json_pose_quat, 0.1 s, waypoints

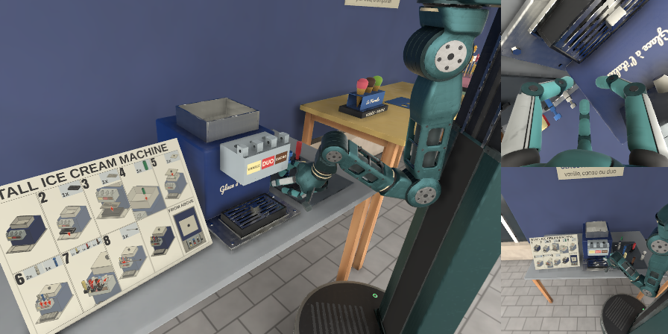R 373 -99 820, 67 -52 -53, 57 -11 82, 42, tips 0 -29 152, 26 15 152, -26 15 152. Base. Camera 432 731 1312, 4 -88 -47, -100 -8 5
{"arm": {"position": [0.373, -0.099, 0.820], "rotation": [0.458, 0.729, 0.485, 0.153], "gripper": 0.042, "thumb": [0.000, -0.029, 0.152], "index": [0.026, 0.015, 0.152], "middle": [-0.026, 0.015, 0.152]}, "base": [0.000, 0.000, 0.000]}

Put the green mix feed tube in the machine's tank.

{"arm": {"position": [0.366, -0.139, 0.829], "rotation": [0.464, 0.662, 0.580, 0.105], "thumb": [0.000, -0.029, 0.153], "middle": [-0.026, 0.015, 0.153]}}
